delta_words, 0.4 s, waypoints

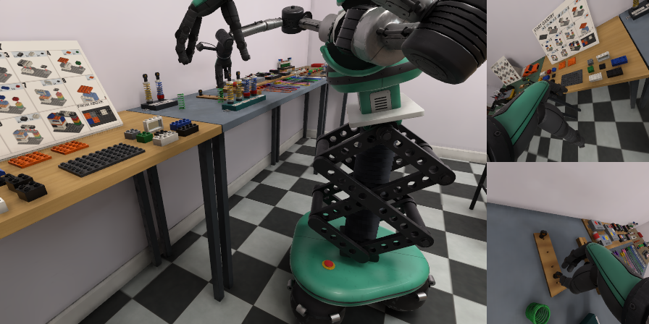R -110 178 1275, 1 100 0, -21 0 98, 14, tips 15 32 124, 23 62 126, 6 62 126, -10 40 66, -22 39 60. L -55 22 562, 1 100 1, 99 -1 -11, 96, tips 15 12 123, 21 -106 124, 4 -106 125, -13 -107 122, -28 -104 102. Base. Camera 1042, -1 41 91, 100 3 0

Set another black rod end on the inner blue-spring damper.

R left 2 down 19 away 1 tipaway 0 open 1t500500500i500500500m500500500r500500500l500500500 L right 0 B500500500
